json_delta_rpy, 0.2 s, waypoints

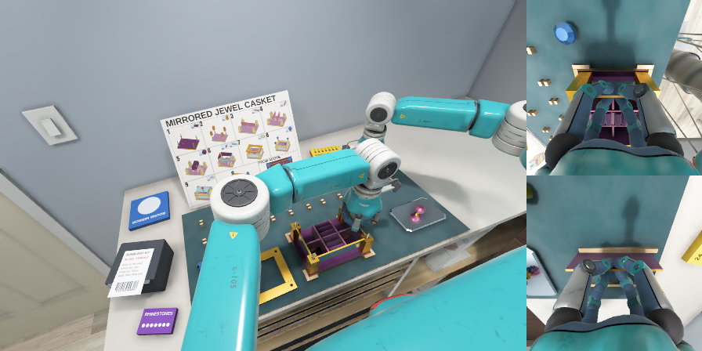R 550 -275 63, 0 0 -100, 70 -71 0, 7, tips 0 -9 124, 9 0 124, 0 11 124, -11 0 124. L 374 -117 71, -1 1 -100, -71 -70 0, 5, tips 0 9 123, 9 0 123, 0 -9 123, -9 0 123. Base. Camera 93 191 611, 71 -19 -68, -33 -94 -9

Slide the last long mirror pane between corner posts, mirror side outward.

{"right": {"position": {"x": -0.2, "y": -0.2, "z": -0.5}, "grip": 0.00, "thumb": {"thumb_x": 0.0, "thumb_y": 23.0, "thumb_z": -14.0}, "index": {"index_x": -27.0, "index_y": 0.0, "index_z": -22.0}, "middle": {"middle_x": 0.0, "middle_y": -29.0, "middle_z": -22.0}, "ring": {"ring_x": 32.0, "ring_y": 0.0, "ring_z": -22.0}}, "left": {"position": {"x": -0.1, "y": -0.3, "z": -0.6}, "rotation": {"roll": 0.0, "pitch": 0.1, "yaw": 0.0}, "grip": 0.07, "thumb": {"thumb_x": 0.0, "thumb_y": 3.0, "thumb_z": 0.0}, "index": {"index_x": 3.0, "index_y": 0.0, "index_z": 0.0}, "middle": {"middle_x": 0.0, "middle_y": -3.0, "middle_z": 0.0}, "ring": {"ring_x": -3.0, "ring_y": 0.0, "ring_z": 0.0}}, "base": {"forward": 0.2, "left": 0.0, "turn_left": 0.0}}
